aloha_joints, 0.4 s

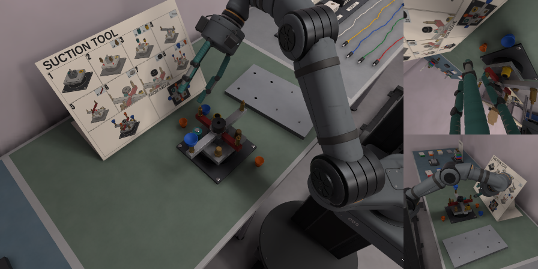R joints 43 71 47 58 2 122 -70, 207 -530 144, 76 2 -65, -65 -1 -76, 60. Torso joints 674. Camera 550 -136 675, -41 -41 -82, -71 70 0
[0.757, 1.235, 0.820, 1.007, 0.028, 2.133, -1.214, 0.47, 0.674]

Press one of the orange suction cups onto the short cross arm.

[0.704, 1.283, 0.973, 1.015, 0.098, 1.976, -1.256, 0.47, 0.675]
